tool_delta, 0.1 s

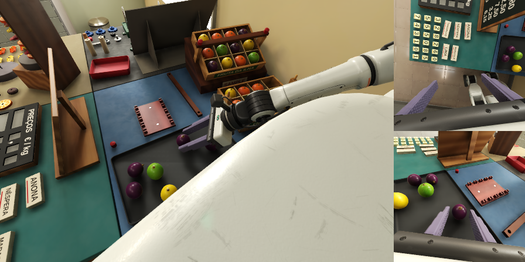R -36 483 341, -72 68 10, 14 0 99, 58. L -381 237 -23, 0 100 0, 74 0 67, 128. Base. Head -42 52. Camera 516, 0 79 62, 100 0 0

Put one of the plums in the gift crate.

R501500500499492501500 E501500
